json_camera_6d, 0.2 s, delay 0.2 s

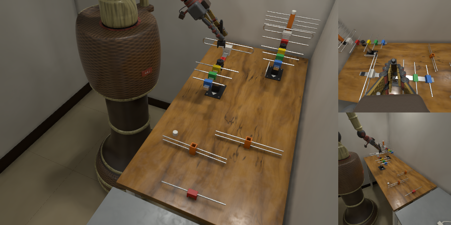R 219 -329 1146, 68 63 38, -29 70 -65, 10. Base. Camera 851, 0 -73 -68
{"arm": {"position": [0.219, -0.329, 1.146], "rotation": [0.676, -0.333, -0.658, -0.291, 0.699, -0.653], "gripper": 0.010}, "base": [0.000, 0.000, 0.000]}

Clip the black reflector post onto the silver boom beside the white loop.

{"arm": {"position": [0.280, -0.397, 1.238], "rotation": [0.671, -0.259, -0.695, -0.303, 0.760, -0.575], "gripper": 0.000}, "base": [0.000, 0.000, 0.000]}
